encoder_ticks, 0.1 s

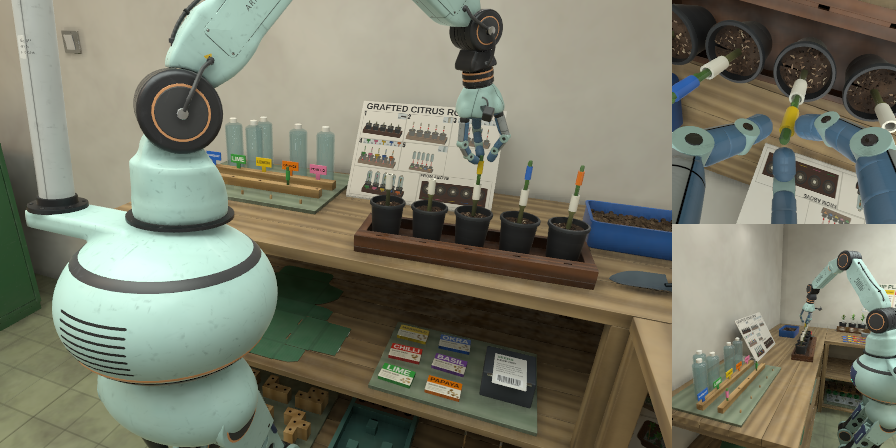R joints 45 31 90 5 42 -124, 426 -421 230, 17 -17 -97, 25 96 -12, 21, tips 0 -19 147, 16 9 147, -16 9 146. Torso joints 306. Base. Camera -594 -481 474, 86 33 -39, 36 -93 2
2555,2399,3070,2110,2525,639,21,0,-19,147,16,9,147,-16,9,146,306,0,0,2048

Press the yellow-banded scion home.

2558,2385,3065,2110,2545,638,10,0,-13,145,9,5,144,-9,5,143,306,0,0,2048
